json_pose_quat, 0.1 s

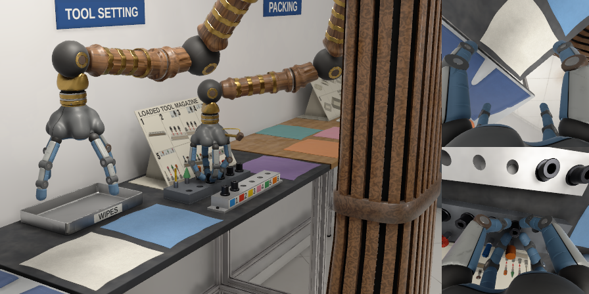R 524 -102 63, 0 0 -100, 62 79 0, 31, tips 0 -25 178, 25 0 179, 0 26 179, -25 0 179. L 438 569 231, 0 0 -100, 0 -100 0, 195, tips 0 110 179, 110 0 179, 0 -110 179, -110 0 179. Base. Camera -584 1523 648, 53 -81 -24, -84 -55 0
{"right": {"position": [0.524, -0.102, 0.063], "rotation": [0.001, -0.328, -0.945, -0.001], "gripper": 0.031, "thumb": [0.000, -0.025, 0.178], "index": [0.025, 0.000, 0.179], "middle": [0.000, 0.026, 0.179], "ring": [-0.025, 0.000, 0.179]}, "left": {"position": [0.438, 0.569, 0.231], "rotation": [0.001, 1.000, 0.000, -0.001], "gripper": 0.195, "thumb": [0.000, 0.110, 0.179], "index": [0.110, 0.000, 0.179], "middle": [0.000, -0.110, 0.179], "ring": [-0.110, 0.000, 0.179]}, "base": [0.000, 0.000, 0.000]}

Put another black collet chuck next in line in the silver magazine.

{"right": {"gripper": 0.024, "thumb": [0.000, -0.021, 0.179], "index": [0.020, 0.000, 0.179], "middle": [0.000, 0.021, 0.179], "ring": [-0.019, 0.000, 0.179]}, "left": {"rotation": [0.000, 1.000, 0.000, -0.001]}}
